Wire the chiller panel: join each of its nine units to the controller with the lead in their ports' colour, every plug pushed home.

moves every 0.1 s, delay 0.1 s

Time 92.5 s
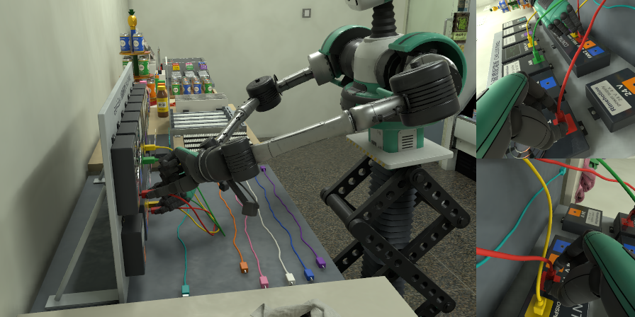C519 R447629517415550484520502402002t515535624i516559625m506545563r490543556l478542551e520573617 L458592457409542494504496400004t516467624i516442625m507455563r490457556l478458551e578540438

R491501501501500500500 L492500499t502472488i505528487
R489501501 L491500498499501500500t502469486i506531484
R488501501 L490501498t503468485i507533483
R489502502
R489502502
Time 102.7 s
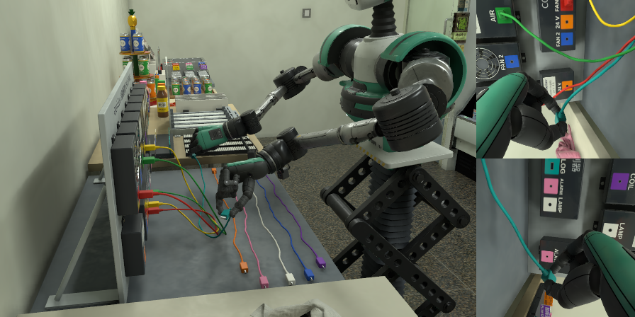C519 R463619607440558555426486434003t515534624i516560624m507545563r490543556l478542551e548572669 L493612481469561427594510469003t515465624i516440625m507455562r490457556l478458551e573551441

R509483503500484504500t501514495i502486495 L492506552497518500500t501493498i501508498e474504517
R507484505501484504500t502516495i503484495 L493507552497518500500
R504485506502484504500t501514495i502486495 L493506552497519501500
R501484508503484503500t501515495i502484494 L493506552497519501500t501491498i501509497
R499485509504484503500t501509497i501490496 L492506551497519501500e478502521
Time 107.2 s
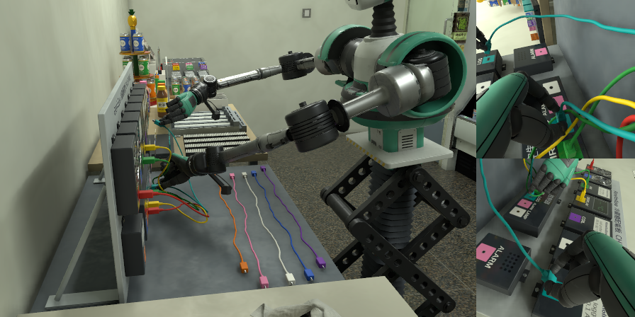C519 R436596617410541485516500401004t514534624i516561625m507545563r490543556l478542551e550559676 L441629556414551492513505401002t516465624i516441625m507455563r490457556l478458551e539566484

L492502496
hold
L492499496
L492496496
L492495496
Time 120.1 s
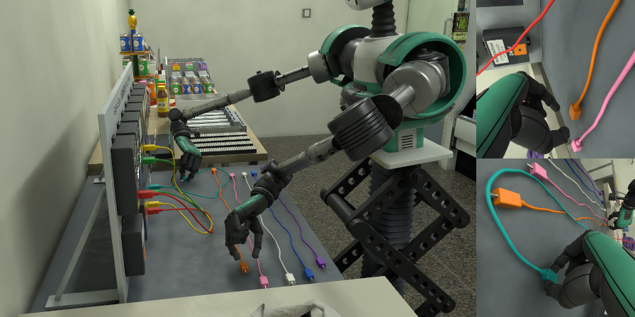C519 R454644614472589464578500437003t515534624i516560625m506544572r490540563l479539557e521570632 L503638474512562422599500515014t515474624i515433625m506456574r490460566l478461559e557559453

Rm500500497r500500497l500500498
hold
Rm500500497r500501497l500500498
hold
R500501501m500500497r500501498l500501498
R500498500501504500500
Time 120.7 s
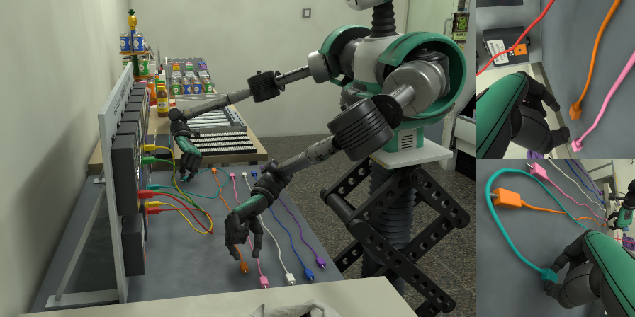C519 R454644614472589464578500437003t515534624i516560625m506544566r490541558l479539553e521570632 L503638474512562422599500515014t515474624i515433625m506456574r490460566l478461559e557559453

R501495499501507500500t501515495m500500497r500501499
R502493498500511500500
R501494495500515500500t501513496i502486495m500501498r499501499l500501499
R502497493500518500500t501511497i502488496r499501499
R502498492499519500500t501509497i502489496l500501499
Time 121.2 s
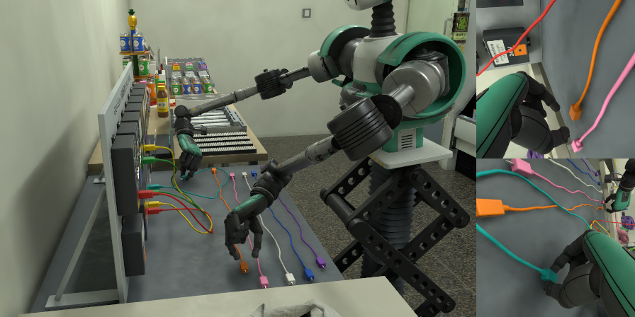C519 R454643612465589472565501424004t515534624i516560625m506545563r490542556l478541551e528571648 L503637474512562422599500515014t515474624i515433625m506456574r490460566l478461559e557559453

R501498493499519500500t501511497i502488496r500501499
R501498493500518500500t501513496i502486495
R501498493500518500500t501512496i502488496
R501499492499518500500t500507498i501493498
R501501493499518500500
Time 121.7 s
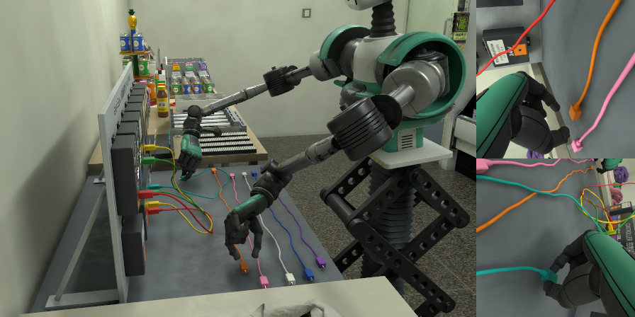C519 R454642609458589485535501406004t515533624i516560625m506545562r490543556l478542551e536570660 L503638474512562422599500515014t515474624i515433625m506456574r490460566l478461559e557559453

R500501493500519500500m500500501r500500501l500500501
R500501493500519500500
R500501492500518500500
R500501493500517500500
R500501493500516500500
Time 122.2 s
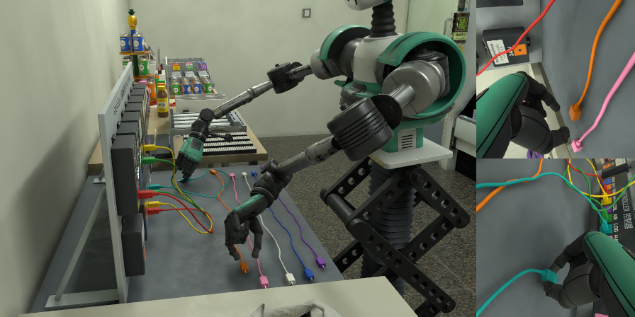C519 R453643606455589500502501400005t515533624i516560625m506545563r490543557l478542551e540568666 L503638474512562422599500515014t515474624i515433625m506456574r490460566l478461559e557559453

R501503495500513500500
R500506496499508500500
R500507498499504500500
hold
Rt502508498l501500500
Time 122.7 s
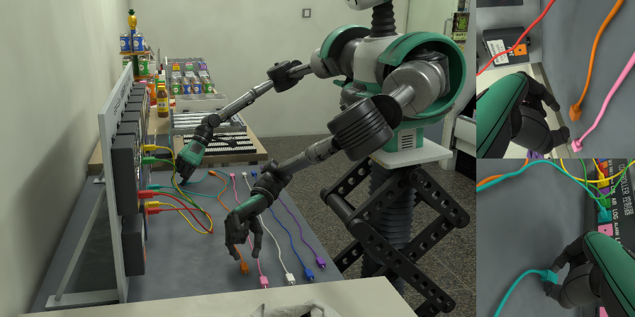C519 R453644604455589506485499401005t514533624i516560625m506545563r490543557l478542551e540567666 L503637474512562422599500515014t515474624i515433625m506456574r490460566l478461559e557559453

Rt502510497i501491497
R500500500500500500500t502512496i502489496
Rt502513496i502488496r500500499
Rm500500499
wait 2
R500501500t501507498i501493498
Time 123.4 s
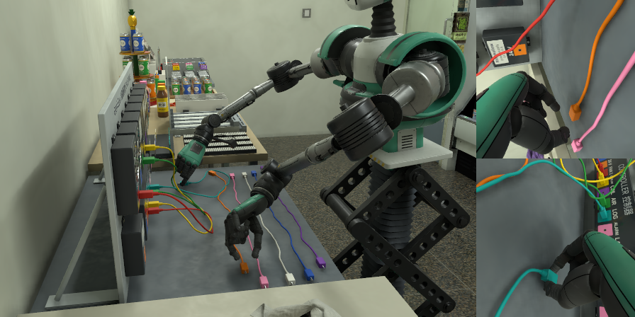C519 R453644604455589506485499401004t515533624i516560625m506545562r490543556l478542551e540567666 L503638474512562422599500515014t515474624i515433625m506456574r490460566l478461559e557559453

R500502501501500499500t500501500i500499500m500500501
R501503501t500499500i500501500
Rt500499500i500502500
Rt500499500i500503500
Rt501498500i500503500
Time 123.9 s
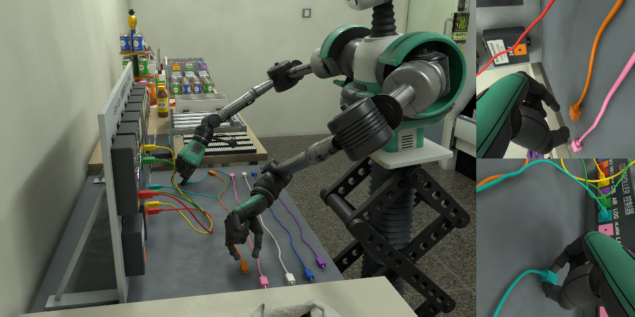C519 R453644604455589507485500401007t514531624i516561625m507545563r490543556l478542551e540567666 L503637474512562422599500515014t515474624i515433625m506456574r490460566l478461559e557559453

Rt501493500i500509500m500499503r500498502l500499501
Rt501492500i499510500r500498506l500500503
Rt501492500i499510501m500497505r500500505l500499504
Rt502494500i499507501m500499506r500500503
Rt502497501m500500508r500499505l501498506
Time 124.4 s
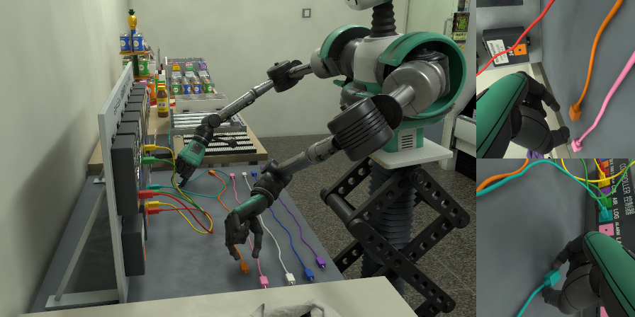C519 R453644604455589507485500401017t514524624i515569625m507543568r490541561l478541555e540567666 L503638474512562422599500515014t515474624i515433625m506456574r490460566l478461559e557559453

Rt502506500i501497500m500501505l501498504
R501501501500499501500t502513498i502489498m500501500r500500501l501499501
R502496501500497505500t502519496i502482496m500500497r500500497l501500497
R503493501500495509500m500500497
R503493501500492512500t500504500i500497500m500500497r500500497l501500497
